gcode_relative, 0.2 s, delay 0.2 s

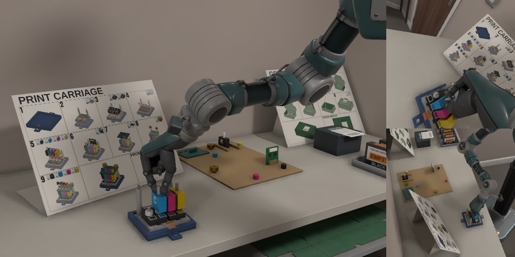R 468 3 96, 1 0 -100, 100 1 1, 0, tips 15 35 124, 16 54 126, 7 44 66, -10 37 59, -21 41 52. Base. Camera 53 692 445, 42 -87 -26, -90 -44 1

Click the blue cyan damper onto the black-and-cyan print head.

G91 G1 X0.0 Y0.0 Z0.0 A0.0 B0.0 C0.0 S0.3
M100 (thumb) 0.5 -3.2 1.1
M100 (index) -0.1 1.9 1.1
